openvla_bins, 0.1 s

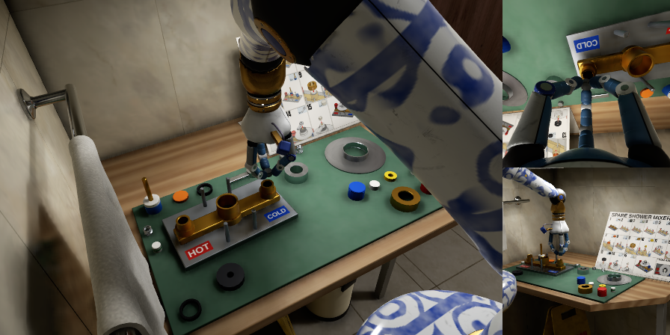R 34 3 719, 7 77 64, -98 -8 20, 13, tips 0 -15 146, 12 7 145, -12 7 145. Camera 566, -6 -77 -64

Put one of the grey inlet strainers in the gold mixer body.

127 131 129 128 128 128 0 128 128 128 128 128 128 128 128 128
